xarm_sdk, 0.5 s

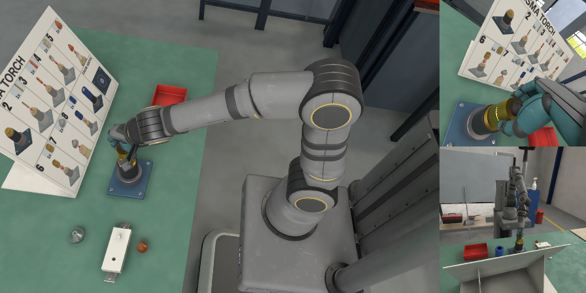R 489 -70 137, -1 0 -100, 83 -56 -1, 32, tips 12 17 104, 18 62 105, 3 62 105. Base. Camera 304 345 815, -5 -57 -82, -99 -9 12
arm.set_servo_cartesian([489.3, -69.9, 137.1, -179.4, 0.4, 55.7])
arm.set_gripper_position(340)
arm.move_thumb(11.8, 17.2, 104.0)
arm.move_index(18.3, 62.5, 105.2)
arm.move_middle(2.9, 61.6, 105.0)
base.move(0.0, 0.0, 0.0)

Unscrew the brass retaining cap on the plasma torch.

arm.set_servo_cartesian([489.1, -70.6, 136.9, -179.6, 0.2, 93.5])
arm.set_gripper_position(181)
arm.move_thumb(12.8, 33.5, 100.1)
arm.move_index(17.4, 50.5, 103.0)
arm.move_middle(4.0, 54.2, 103.0)
base.move(0.0, -0.1, 0.0)
